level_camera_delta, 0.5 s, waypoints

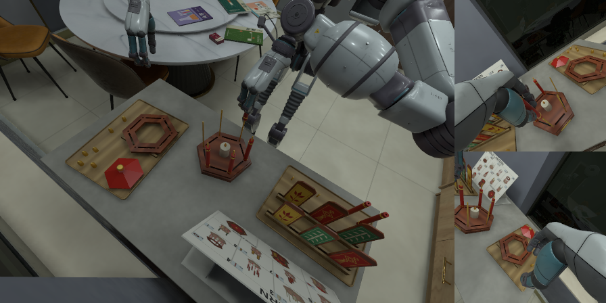R -237 452 665, 0 100 0, -18 0 -98, 56, tips 21 20 153, 33 96 154, 9 96 154. L 115 467 472, -3 100 0, 57 2 82, 5, tips 21 -44 154, 34 -72 155, 9 -68 155. Base. Camera 704, 8 85 53, 100 -9 0

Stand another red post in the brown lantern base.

R500500500500500500499t500500500m500500500 L500581500501500500495t502494499i500503499m500502499 B500500500
